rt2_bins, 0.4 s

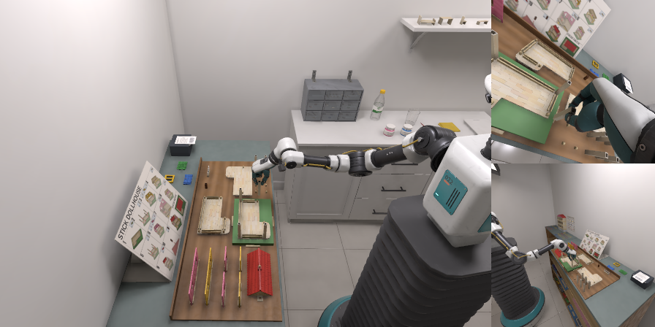R 516 -496 145, 2 -1 -100, 97 -25 2, 1, tips 15 35 125, 16 58 126, 7 44 64, -10 42 58, -22 41 52. Base. Camera 761 528 1119, -13 -76 -63, -99 17 0

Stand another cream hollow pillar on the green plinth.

0 130 202 129 126 125 129 255 128 128 128 128 128 128 128 128 128 128 128 128 128 128 128 128 128 128
